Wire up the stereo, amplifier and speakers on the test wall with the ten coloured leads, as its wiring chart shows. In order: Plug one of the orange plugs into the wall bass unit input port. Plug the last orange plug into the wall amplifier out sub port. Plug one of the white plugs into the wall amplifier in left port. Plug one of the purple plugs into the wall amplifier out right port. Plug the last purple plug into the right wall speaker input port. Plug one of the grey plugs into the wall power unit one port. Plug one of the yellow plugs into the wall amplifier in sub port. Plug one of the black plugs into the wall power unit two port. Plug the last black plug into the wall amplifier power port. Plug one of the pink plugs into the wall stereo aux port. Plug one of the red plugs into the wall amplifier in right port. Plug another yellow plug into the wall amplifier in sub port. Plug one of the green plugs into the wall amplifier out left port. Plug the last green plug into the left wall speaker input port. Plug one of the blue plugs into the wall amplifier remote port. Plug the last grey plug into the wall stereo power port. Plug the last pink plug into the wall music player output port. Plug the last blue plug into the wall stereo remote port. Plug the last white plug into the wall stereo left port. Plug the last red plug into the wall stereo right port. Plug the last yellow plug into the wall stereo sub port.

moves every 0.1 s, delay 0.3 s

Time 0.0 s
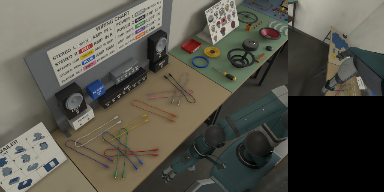C551 R536733339500600499405500468096t515488623i521606624m504606625e641651380

hold
R500497500
R500491500e500491500
R500484500e499482500
R500477500e500478500
R500473500e502479501
R500476500e501480500
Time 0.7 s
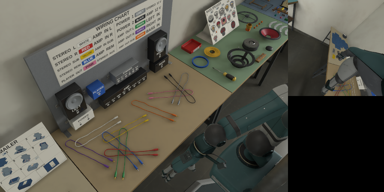C551 R536730339500600499405500468096t515488623i521606624m504606625e641650380

R501480500e500480500
R500481500e500480500
R500481500e500480500
R500482500e499480500
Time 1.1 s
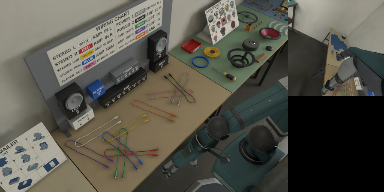C551 R536719339500600499405500468096t515488623i521606624m504606625e641641380

R500487500e498480499
Re498488499
hold
hold
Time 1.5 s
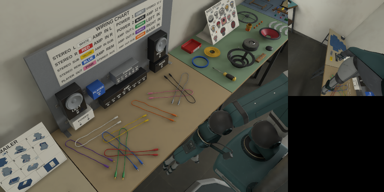C551 R536711339500600499405500468096t515488623i521606624m504606625e641632380

hold
hold
hold
B502500496
B504500489
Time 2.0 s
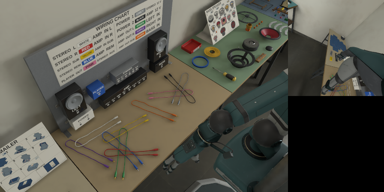C551 R536710339500600499405500468096t515488623i521606624m504606625e641629380

B507500482
R500499501 B510500475
R500499501 B512500468
B515499461
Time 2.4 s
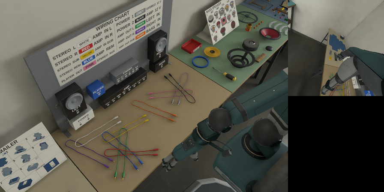C551 R535710342500600499405500470096t515488623i521606624m504606625e640629381

R500500501 B517499455
B520499450
B522499445
B524499439
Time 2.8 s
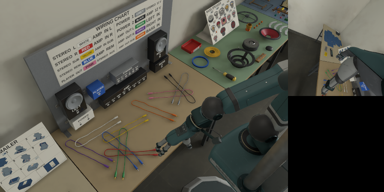C551 R530710357500600499402500480096t515488623i521606624m504606625e639629384

R500500501 B525498434
B527498430
B529498428
B530498425
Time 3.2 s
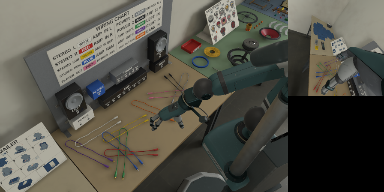C551 R525710384500600499400500498096t515488623i521606624m504606625e637629391

B531498421
B532498419
B533497417
B533497417
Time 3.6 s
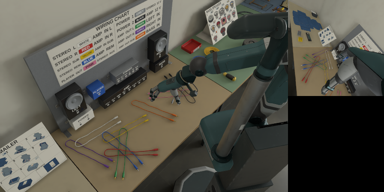C551 R525710420500600499402500520096t515488623i521606624m504606625e636629400

B532497418
B532497418
B532497420
B531497422
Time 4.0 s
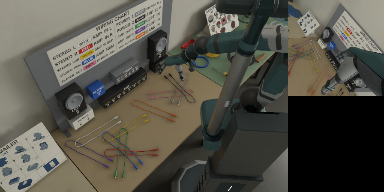C551 R535710458500600499410500544096t515488623i521606624m504606625e638629411

B530497424
B529498427
B528498431
B527498433
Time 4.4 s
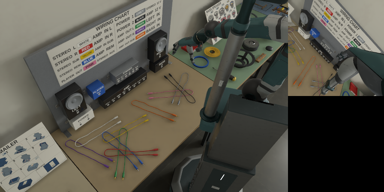C551 R554710492500600499424500565096t515488623i521606624m504606625e642629421

B525498437
B522498442
B520498448
B518498454
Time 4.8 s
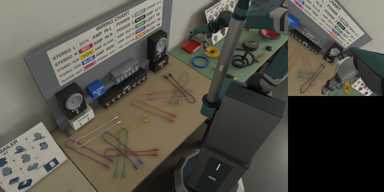C551 R577710516499600499440500580096t515488623i521606624m504606625e648629428

B516499459
B513499466
B511499471
B509499478
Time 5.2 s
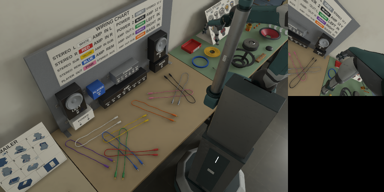C551 R596710530499600500453500588096t515488623i521606624m504606625e653629433

R500500499 B506499485
R499500499 B502499492
B496499497
B487499498
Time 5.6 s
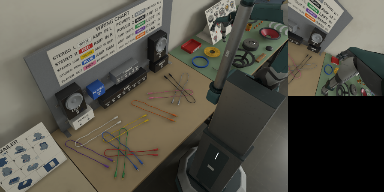C551 R607710536499600500460500592096t515488623i521606624m504606625e656629435

B474499496
B462500493
B452500491
B445500493
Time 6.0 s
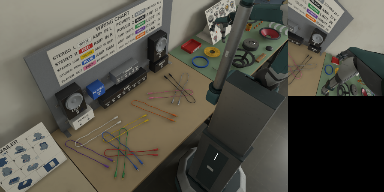C551 R604710534499600499459500591096t515488623i521606624m504606625e655629434

B440501494
B437501493
B438501495
B442501496
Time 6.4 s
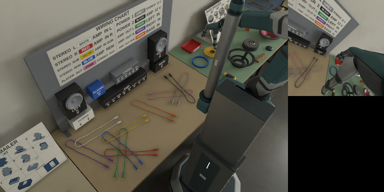C551 R589710518499600500460500592096t515488623i521606624m504606625e641629420

B449501497
B457501498
B468501499
R501500501 B480501499
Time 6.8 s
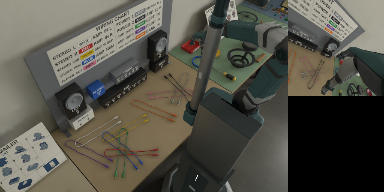C551 R570710500499600500461500592096t515488623i521606624m504606625e622629401

B492501502
B499501511
B501501527
B501501543
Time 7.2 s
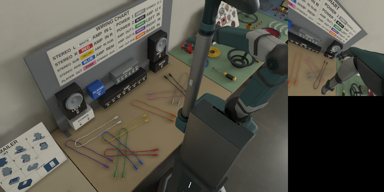C551 R562710491499600500461500592096t515488623i521606624m504606625e611629391

B500501555
R499500500 B500501563
B500501569
B501501569
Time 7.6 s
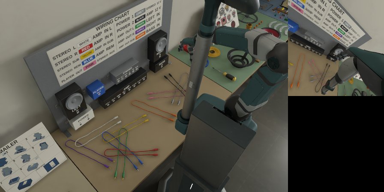C551 R554710489499600500453500588096t515488623i521606624m504606625e611629392

B500501566
B500501558
B500501548
B500501533
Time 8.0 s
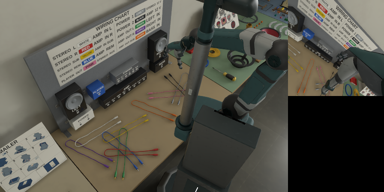C551 R535710479499600499436500577096t515488623i521606624m504606625e611629396

B500501517
R501500500
hold
hold
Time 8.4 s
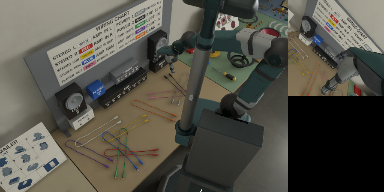C551 R525710471499600499427500568096t515488623i521606624m504606625e611629398

hold
B500500500
Ri499500500m500491500
Ri497500500m500470494
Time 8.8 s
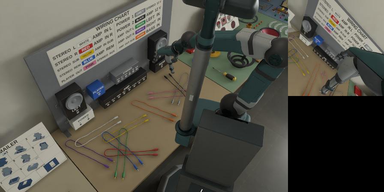C551 R525710470499600499426500568096t515488623i521606624m504606625e611629398

Ri495500500m501447474
Ri495500500m502450453
Rm502470457
Rm501491475
hold
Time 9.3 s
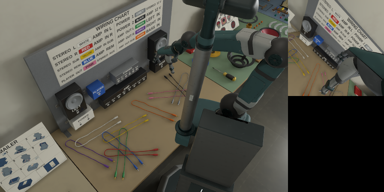C551 R525710470499600499426500568086t515488623i518605624m505573618e611629398

hold
hold
R496514504496503499500t500508502i500486502
R491528508492506497500t500511501i500483498
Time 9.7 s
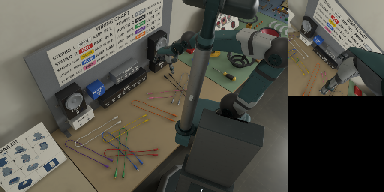C551 R525710470499600499426500568072t515488623i515605624m506544575e611629398

R486538512490507496500t500514501i500485496
R484544513489509495500t500510498i500487485
R484550514488511495500t500510493i501488485
R483554515487512494500t500512485i501490489
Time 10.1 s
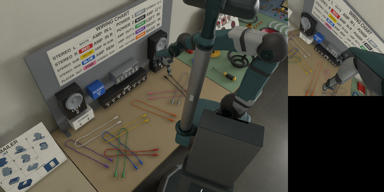C551 R522718472502600491431508572055t515497625i515590624m506544575e606628403

R482556516487512493500t500510485i501491496
R481556516488512493500t501511488i501490499
R483552515489512493500t501511495i501495500
R485548513490511493500t501510498i501495500
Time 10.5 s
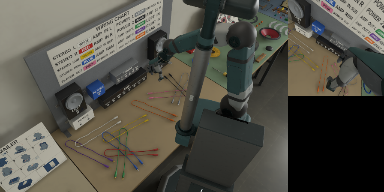C551 R515741478508595471445529578032t516512614i516575608m506544575e585629422

R487544512492510494500t500504499i500498499
R488539511493509495500t500504498i501492496m500500497
R490533509494508495500t500501500i500498500m500500499
R492528508495507496500t501502500m500500501
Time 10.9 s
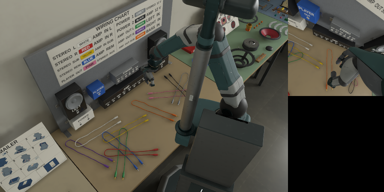C551 R508763483513588454463548580016t517524607i517567608m506544575e565641441

R493523507496505496500i500501501m500500502
R494519505497504497500t501507498i501493497m500500499
R496514503498503498500t500502500i500501500m500500501
R498508502499502499500m500500501
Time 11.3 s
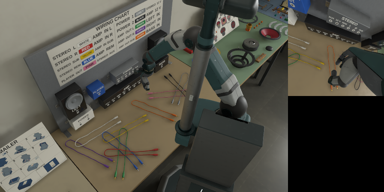C551 R503777487514582445476557579012t517527606i518564608m506544574e554654451

R498504502i499504502m500500501
R499502500500501500500t500499501
R500501500
hold
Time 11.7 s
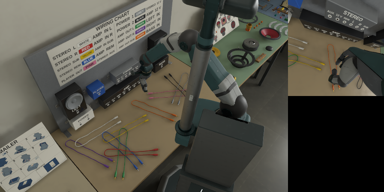C551 R501782488514580442481560578009t518530606i518565607m506543575e549660455

hold
hold
R501501499499495499500t500497500i500502500
R503503499497490497500
R504505498496486496500
